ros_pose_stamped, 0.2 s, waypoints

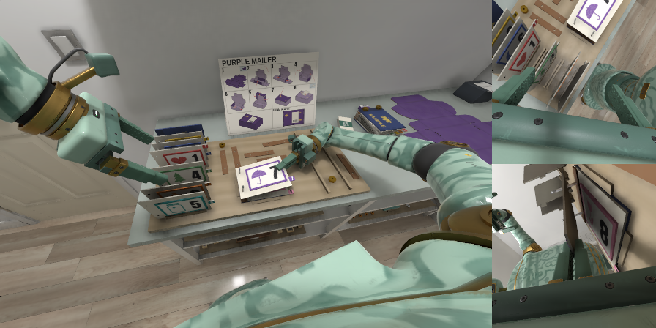R 417 -248 79, -24 95 -18, -5 -20 -98, 4. L 416 68 266, 8 -46 -88, -99 -17 0, 110. Base. Head -21 51. Camera 154 -27 505, 58 -22 -78, -36 -93 0
right_pose: {position: {x: 0.4173, y: -0.2479, z: 0.0791}, orientation: {x: -0.766, y: -0.058, z: 0.109, w: 0.630}}
right_gripper: {position: 0.0044}
left_pose: {position: {x: 0.4158, y: 0.0679, z: 0.2665}, orientation: {x: 0.743, y: -0.625, z: 0.185, w: 0.154}}
left_gripper: {position: 0.1100}
base: {forward: 0.0000, left: 0.0000, turn_left: 0.000}
head: {pan: -0.366, tilt: 0.894}

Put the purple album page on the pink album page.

right_pose: {position: {x: 0.4172, y: -0.2466, z: 0.0691}, orientation: {x: -0.780, y: -0.053, z: 0.114, w: 0.614}}
right_gripper: {position: 0.0000}
left_pose: {position: {x: 0.4158, y: 0.0680, z: 0.2664}, orientation: {x: 0.743, y: -0.625, z: 0.185, w: 0.154}}
base: {forward: 0.0001, left: 0.0000, turn_left: 0.000}
